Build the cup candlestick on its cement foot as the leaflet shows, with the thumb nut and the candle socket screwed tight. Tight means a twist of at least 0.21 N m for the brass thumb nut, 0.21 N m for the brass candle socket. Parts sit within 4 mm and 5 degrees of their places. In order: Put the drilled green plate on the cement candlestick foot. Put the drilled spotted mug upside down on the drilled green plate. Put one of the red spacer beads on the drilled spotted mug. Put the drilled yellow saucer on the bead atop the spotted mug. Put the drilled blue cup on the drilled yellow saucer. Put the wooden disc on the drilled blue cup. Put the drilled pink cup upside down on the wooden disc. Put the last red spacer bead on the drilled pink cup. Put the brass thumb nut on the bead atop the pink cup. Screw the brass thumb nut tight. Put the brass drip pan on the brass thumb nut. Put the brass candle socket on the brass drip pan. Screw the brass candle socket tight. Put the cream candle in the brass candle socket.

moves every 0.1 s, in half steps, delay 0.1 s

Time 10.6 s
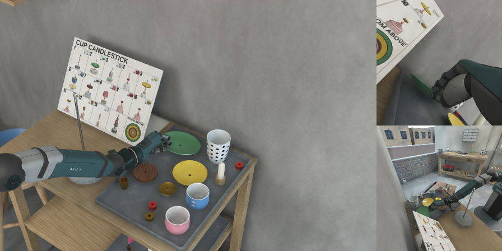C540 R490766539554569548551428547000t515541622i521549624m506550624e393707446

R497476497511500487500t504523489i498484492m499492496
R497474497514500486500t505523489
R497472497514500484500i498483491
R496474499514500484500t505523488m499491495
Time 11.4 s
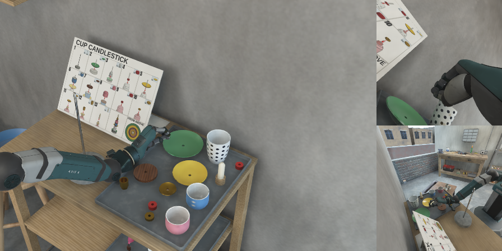C540 R489752538566545560534411531000t512545621i521548624m503548624e393706446

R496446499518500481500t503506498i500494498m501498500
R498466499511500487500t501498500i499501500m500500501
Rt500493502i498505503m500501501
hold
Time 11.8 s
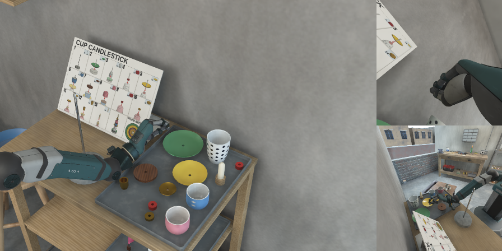C540 R489743538570532563524405522000t513545621i523547624m504550625e393705446

Ri500502501
R500510500495500507500t501496501i500503501m500503500
R500524500488500515500t500493501i500508501m500508500
R502538501481500523500t500491501i500511500m500511500
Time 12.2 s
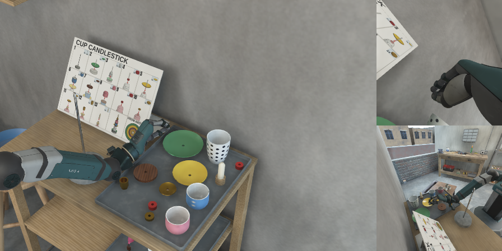C540 R489744538569536563526407524000t514539623i523551626m503552625e393705446

R504550501474500529500t500493501i500510500
R504558501470500534500i499506500
R503562499470500534500t501499501
R504560501474500529500i499500500
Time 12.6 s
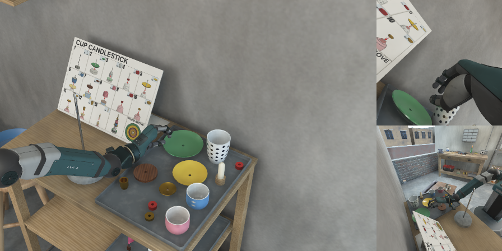C540 R489757538559561553545420541015t514531624i522562626m503561626e392702445

R505560504481500523500t501501501m501500500
R507556505488500515500t501501500
R507546505493500508500
R510532508
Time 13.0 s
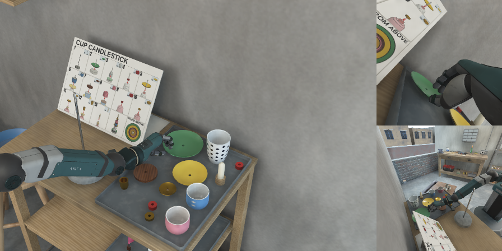C540 R490770539549574545555433550015t515532625i522562626m504562626e393707446

R515518512
R518508515500500500500
R517502513
R510502508
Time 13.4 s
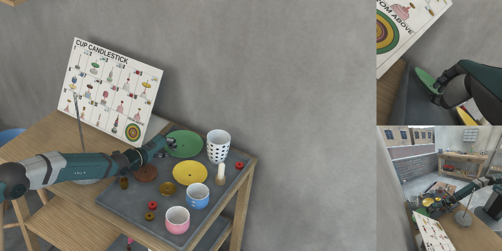C540 R493773541549575544556434551013t515533624i522562626m504562626e394716447

R503502503500500500500
Rt500498501
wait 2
R502504501t500497501
R502506501
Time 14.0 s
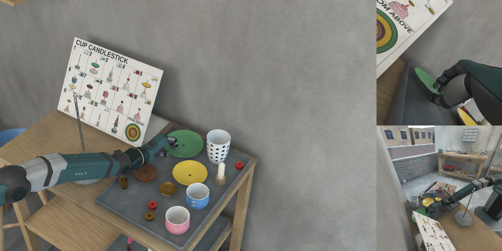C540 R494773542549576544556434551013t515534624i522562626m504562626e394718447

R503506503
R505508504t500497501
R505508504t500496501
hold
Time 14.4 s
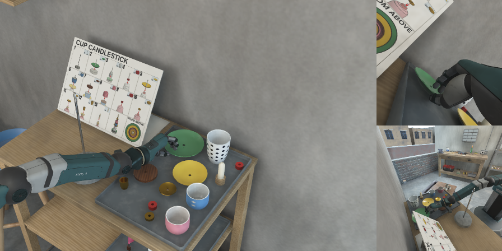C540 R494773542549576544556434551013t515534624i522562626m504562626e394720447

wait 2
R502504501t500495501
R502502501t500497501i500493500m500494500
Rt500499500
Ri500492500m500494500
Ri499493499m500494500
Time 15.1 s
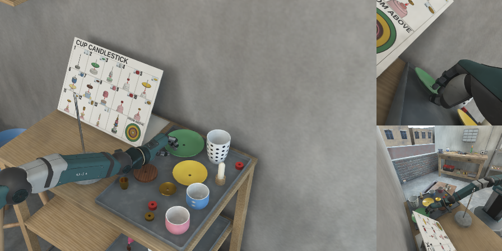C540 R494773543549576544556434551009t515533625i522557626m504557626e394720447

Rt500501500i499497499m500499500
Rt501509498i499494497m500498498
Rt502519493i499489494m500496496
Rt503529487i499482491m500492495
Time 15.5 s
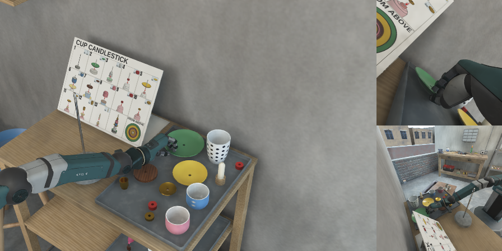C540 R494773543549576544556435551002t515535624i521551625m504553625e394721447

Rt504529486i499481490m500492496
Ri499481490
Rt504529486i499481490m501493497
R500498500
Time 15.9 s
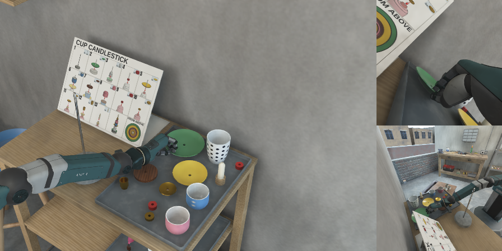C540 R494773543549575544556434551000t515538623i520550624m504551623e394721447

R499492497501500498500
R495488496503500497500
R494484493503500497500
R491486495503500497500
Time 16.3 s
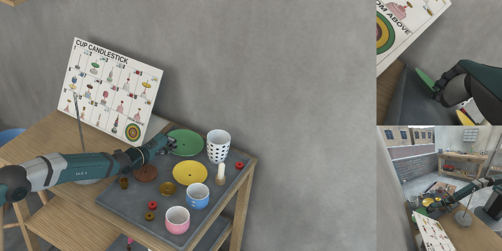C540 R494771542550574545555433549000t516538623i521550624m504551624e394718447

R493486495504500495500
R493488495504500495500
R494486493504500495500
R494488493504500495500t503527487m501492496
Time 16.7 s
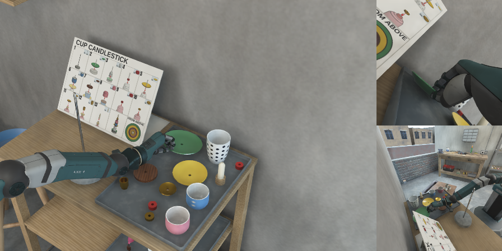C540 R493768541552571547553429547000t516539623i521550624m504551624e394713447

R495488496505500493500
R495488496505500493500
R493488495506500496500
R493486495506500496500i497480489m499491494
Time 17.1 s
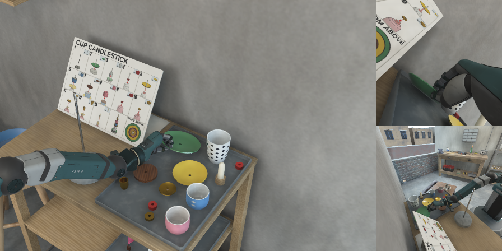C540 R492766540555567550549426545000t516539623i522550624m506552624e393710446

R493488495504500495500
R495490496504500495500
hold
R500496500501500498500
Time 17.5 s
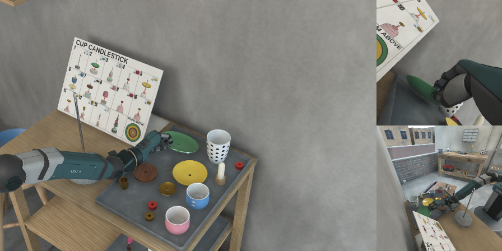C540 R491763539557563552547423542000t515540623i522550624m504552624e393708446

R500498500
hold
hold
R499492497504500495500
R497484497507500492500
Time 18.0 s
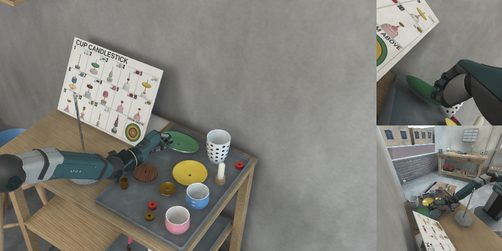C540 R491763539558563552547422542000t515540623i522550624m504552624e393707446

R497480497507500492500t504526488m501489494
R498480499508500490500
R498480499508500490500
R499480497508500490500
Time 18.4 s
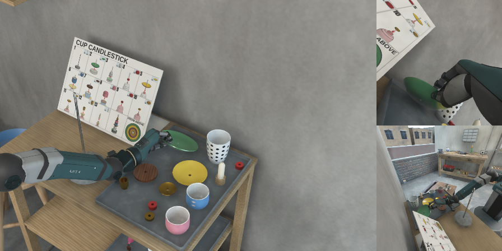C540 R490759539561557555542418538000t515540623i522550625m502552624e393707446

R497478497510500491500
R497478497510500491500
R498478499508500490500
R498478499508500490500
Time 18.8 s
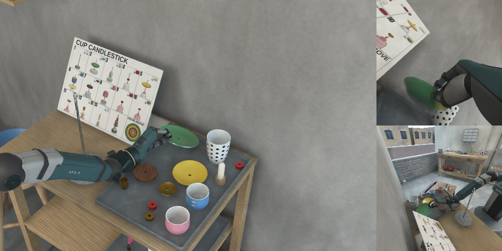C540 R490755538564550558537413533000t515540623i522551625m502552624e393706446

R498476499508500490500t504525488i497478488m503488493
R499472497511500489500
R497470497511500487500
R497470497511500487500
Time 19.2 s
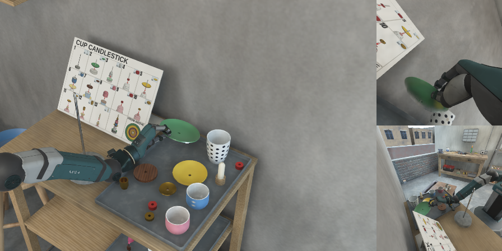C540 R490750538568541561531409528000t515540623i521551625m502551624e393706446

R498474499511500489500
R498478499507500492500
R498488499504500495500
hold
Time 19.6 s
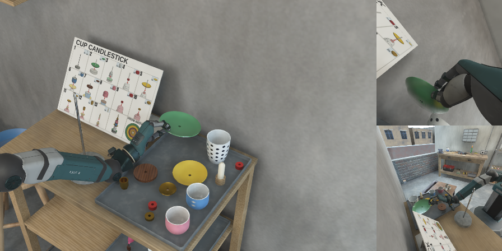C540 R489744538570532563524405522000t515540623i521551625m502551624e393707446

hold
hold
R495478496503500493500t503524489m503488492
R488458491505502487500
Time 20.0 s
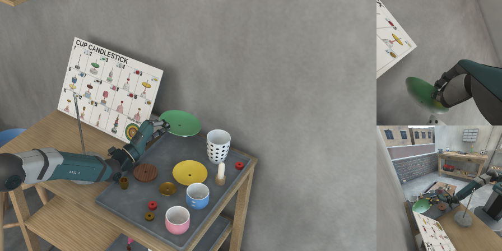C540 R489743538571531564523405521000t515540623i521551625m502551624e393707446

R480442486506502485500
R472436483506502485500m498490494
R465430480504500489500
R456428475500500494500
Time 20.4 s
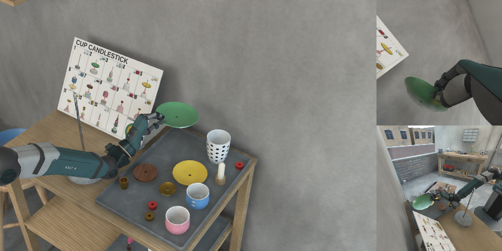C540 R485730535574521564513402517000t516540623i521551625m504551624e390695444

R447422470m502488492
R442420468496500499500
R440418467496500499500
R440418467496500499500t502524489m500489493
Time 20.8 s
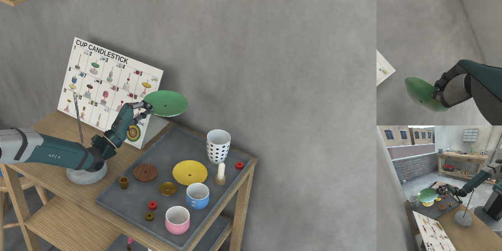C540 R475716529574520564511402518000t516540623i521551625m505551624e384679440

R438420466496500499500
R436422465496498499500
R429428467496498499500m497490494
R423436467497496497500
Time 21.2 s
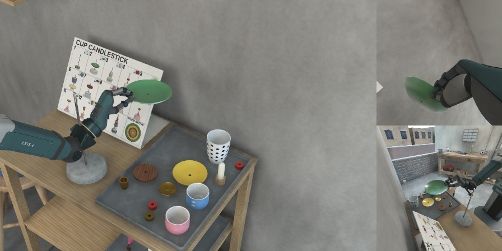C540 R462700521574521563510403521000t516540623i521550625m508551624e373662430

R415446470499494497500
R411456471501492496500m503488492
R405470473503492497500
R406482478505490498500t503524489m504487491
